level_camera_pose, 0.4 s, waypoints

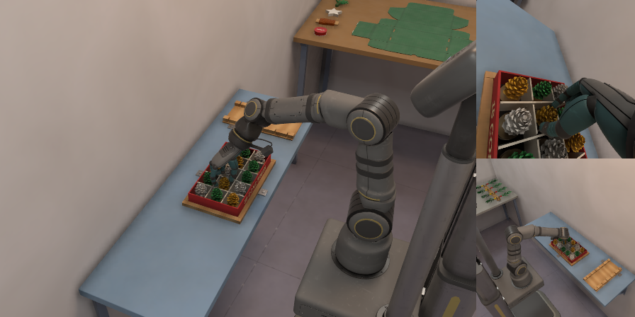R -41 915 975, 0 100 0, -93 0 -36, 19, tips 12 17 105, 12 61 106, 5 37 57. Base. Camera 966, 0 65 76, 100 0 0
R490729494500600500407500464019t500500500i500500500m500500500 B500500500

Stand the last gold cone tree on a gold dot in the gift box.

R494715503500600500407500464033t500490500i500510500m500499505
